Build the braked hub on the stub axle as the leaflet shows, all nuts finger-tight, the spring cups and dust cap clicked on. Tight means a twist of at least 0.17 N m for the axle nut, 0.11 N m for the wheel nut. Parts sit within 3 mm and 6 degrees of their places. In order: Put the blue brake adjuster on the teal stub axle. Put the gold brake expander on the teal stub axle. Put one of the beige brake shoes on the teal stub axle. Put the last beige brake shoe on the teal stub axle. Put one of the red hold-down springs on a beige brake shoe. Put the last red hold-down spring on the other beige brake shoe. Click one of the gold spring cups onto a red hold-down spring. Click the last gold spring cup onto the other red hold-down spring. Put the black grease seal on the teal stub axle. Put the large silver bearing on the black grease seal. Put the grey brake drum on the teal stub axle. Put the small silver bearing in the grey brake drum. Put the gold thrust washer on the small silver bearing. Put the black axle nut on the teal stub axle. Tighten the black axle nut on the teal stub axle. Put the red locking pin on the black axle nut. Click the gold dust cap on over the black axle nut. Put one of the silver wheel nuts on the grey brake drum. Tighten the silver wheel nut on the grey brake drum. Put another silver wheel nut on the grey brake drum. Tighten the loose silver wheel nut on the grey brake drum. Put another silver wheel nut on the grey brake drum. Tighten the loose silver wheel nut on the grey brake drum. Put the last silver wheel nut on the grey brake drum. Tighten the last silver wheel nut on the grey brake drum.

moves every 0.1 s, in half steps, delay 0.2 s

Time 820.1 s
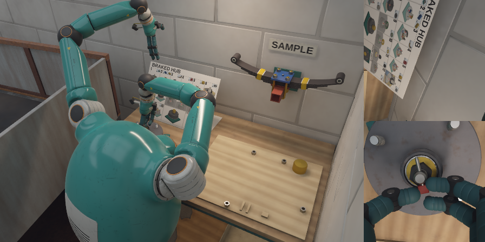C537 R456714526489599502532502595004t500487630i512510632m488506629e519651475 L475639586526587542519453586126t500586638i512415640m488414639e393608534

Rt500501499i500499499
Rt500499500i500501500m500501500
Rt500498500i500502500m500503500
Rt500496500i500504500m500504500
R500498500t500496500i500507500m500508501
R503486499i500505500m500507501
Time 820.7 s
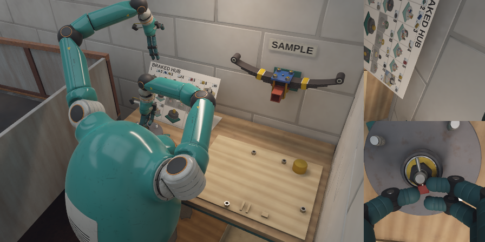C537 R456714526489599502532501595005t500486630i512510632m488507629e519651475 L475639586526587542519453586126t500586638i512415640m488414639e393608534

R511474497500502500500t500499500i500503499
R544484488498506499500m500503500
R574500480498512499500
R594510475498514499500m500501500
R601510472498514499500
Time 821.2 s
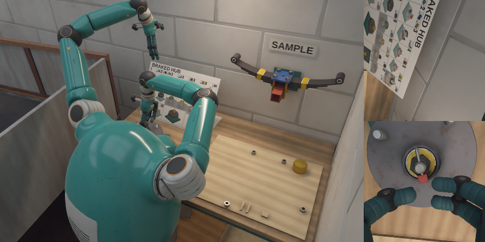C537 R460711524490599502533502594016t500482630i512516631m488515630e523649474 L475639586526587542519453586126t500586638i512415640m488414639e393608534

R602510470497516498500
R601510472497516498500e576494455
R601512472498514496500
R603510473499514497500
R601510472498516499500
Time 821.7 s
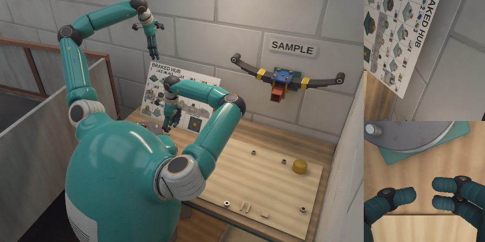C537 R487714517491600502547503588016t500482630i512516631m488516630e545649463 L475639586526587542519453586126t500586638i512415640m488414639e393608534

R601510472497516498500
R599510471497514498500
R601510472498514499500
R601510472498516499500
R601510472498516496500
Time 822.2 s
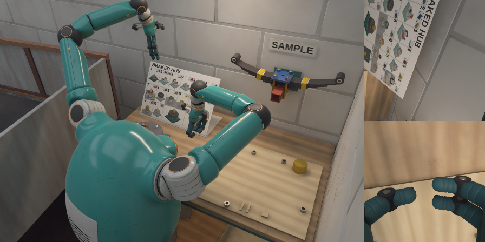C537 R514717509493600502559503581016t500482630i512516631m488516630e563650448 L475639586526587542519453586126t500586638i512415640m488414639e393608534

R601510472498514496500
R601510472499514497500e529498445
R601510472499516497500
R601510472498516499500
R601512472498516499500
